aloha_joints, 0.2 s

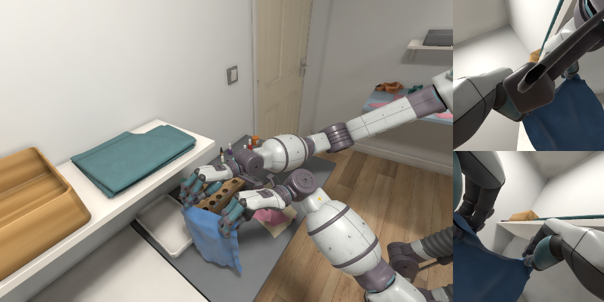R joints 72 11 -52 75 52 -8 -8, 916 212 258, 57 60 -57, 39 41 82, 0, tips 20 50 153, 30 61 155, 6 59 154. L joints 45 19 -31 109 -56 -87 63, 773 270 241, 54 57 -62, -43 -44 -79, 0, tips 22 -53 151, 30 -69 154, 6 -65 152. Torso joints 483. Base. Camera 632 605 755, 27 -78 -57, -96 -27 -9
[0.784, 0.337, -0.542, 1.908, -0.985, -1.514, 1.098, 0.00, 0.022, -0.053, 0.151, 0.030, -0.069, 0.154, 0.006, -0.065, 0.152, 1.251, 0.192, -0.910, 1.302, 0.902, -0.140, -0.146, 0.00, 0.020, 0.050, 0.153, 0.030, 0.061, 0.155, 0.006, 0.059, 0.154, 0.483, 0.000, 0.000, 0.000]

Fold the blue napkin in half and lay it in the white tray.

[0.784, 0.337, -0.542, 1.908, -0.985, -1.514, 1.098, 0.00, 0.023, -0.062, 0.147, 0.030, -0.060, 0.151, 0.006, -0.063, 0.152, 1.253, 0.194, -0.916, 1.299, 0.909, -0.128, -0.145, 0.00, 0.023, 0.068, 0.147, 0.029, 0.049, 0.149, 0.006, 0.055, 0.152, 0.483, 0.000, 0.000, 0.000]
